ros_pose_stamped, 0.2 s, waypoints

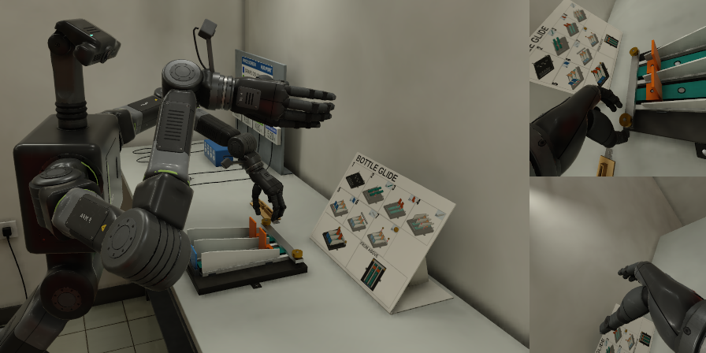R 471 -244 547, 83 54 -11, 54 -84 -8, 96, tips 15 -12 123, 21 106 124, 4 106 125, -13 107 122, -28 104 102. L 475 252 78, 0 0 -100, -74 67 0, 45, tips 15 -17 124, 24 -77 125, 6 -77 125, -10 -40 66, -21 -39 60. Base. Camera 275 -1138 721, 13 93 -35, 99 -13 2
right_pose: {position: {x: 0.4706, y: -0.2440, z: 0.5466}, orientation: {x: -0.722, y: -0.182, z: -0.631, w: 0.217}}
right_gripper: {position: 0.0960}
right_thumb: {thumb_x: 0.0150, thumb_y: -0.0120, thumb_z: 0.1231}
right_index: {index_x: 0.0211, index_y: 0.1057, index_z: 0.1242}
right_middle: {middle_x: 0.0040, middle_y: 0.1063, middle_z: 0.1253}
right_ring: {ring_x: -0.0125, ring_y: 0.1067, ring_z: 0.1216}
right_little: {little_x: -0.0282, little_y: 0.1044, little_z: 0.1022}
left_pose: {position: {x: 0.4752, y: 0.2518, z: 0.0776}, orientation: {x: 0.404, y: -0.915, z: 0.000, w: 0.000}}
left_gripper: {position: 0.0448}
left_thumb: {thumb_x: 0.0150, thumb_y: -0.0169, thumb_z: 0.1242}
left_index: {index_x: 0.0238, index_y: -0.0766, index_z: 0.1253}
left_middle: {middle_x: 0.0063, middle_y: -0.0767, middle_z: 0.1252}
left_ring: {ring_x: -0.0097, ring_y: -0.0403, ring_z: 0.0659}
left_little: {little_x: -0.0214, little_y: -0.0390, little_z: 0.0597}
base: {forward: 0.0000, left: 0.0000, turn_left: 0.000}

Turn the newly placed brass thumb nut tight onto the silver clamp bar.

right_pose: {position: {x: 0.4704, y: -0.2441, z: 0.5467}, orientation: {x: -0.722, y: -0.182, z: -0.632, w: 0.217}}
left_pose: {position: {x: 0.4743, y: 0.2509, z: 0.0776}, orientation: {x: 0.520, y: -0.854, z: -0.004, w: 0.001}}
left_gripper: {position: 0.0444}
left_thumb: {thumb_x: 0.0151, thumb_y: -0.0165, thumb_z: 0.1243}
left_index: {index_x: 0.0238, index_y: -0.0765, index_z: 0.1254}
left_middle: {middle_x: 0.0063, middle_y: -0.0772, middle_z: 0.1253}
left_ring: {ring_x: -0.0098, ring_y: -0.0403, ring_z: 0.0653}
left_little: {little_x: -0.0210, little_y: -0.0391, little_z: 0.0591}
base: {forward: -0.0002, left: 0.0000, turn_left: 0.000}
